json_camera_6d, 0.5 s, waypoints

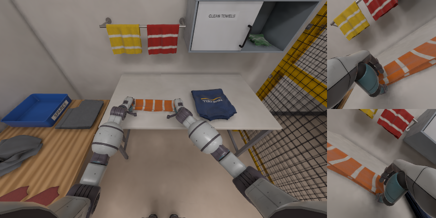R 110 -6 978, 0 28 96, 1 -96 28, 40, tips 21 28 153, 30 88 154, 6 88 154. L -265 -21 989, 0 28 96, 0 96 -28, 41, tips 22 -28 153, 30 -88 155, 6 -89 154. Base. Head 0 48. Camera 760, 0 -67 -74
{"right": {"position": [0.110, -0.006, 0.978], "rotation": [-1.000, -0.011, 0.004, 0.011, -0.960, 0.280], "gripper": 0.040, "thumb": [0.021, 0.028, 0.153], "index": [0.030, 0.088, 0.154], "middle": [0.006, 0.088, 0.154]}, "left": {"position": [-0.265, -0.021, 0.989], "rotation": [1.000, 0.003, 0.000, -0.003, 0.960, -0.280], "gripper": 0.041, "thumb": [0.022, -0.028, 0.153], "index": [0.030, -0.088, 0.155], "middle": [0.006, -0.089, 0.154]}, "base": [0.000, 0.000, 0.000], "head": [-0.001, 0.836]}

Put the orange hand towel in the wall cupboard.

{"right": {"position": [0.110, -0.003, 0.971], "rotation": [-1.000, -0.010, 0.004, 0.011, -0.960, 0.280], "gripper": 0.040, "thumb": [0.021, 0.027, 0.153], "index": [0.030, 0.088, 0.154], "middle": [0.006, 0.089, 0.154]}, "left": {"position": [-0.266, -0.019, 0.983], "rotation": [1.000, 0.003, 0.000, -0.003, 0.960, -0.281], "gripper": 0.041, "thumb": [0.021, -0.027, 0.153], "index": [0.030, -0.089, 0.154], "middle": [0.006, -0.089, 0.154]}, "base": [0.000, 0.000, 0.000], "head": [-0.001, 0.836]}
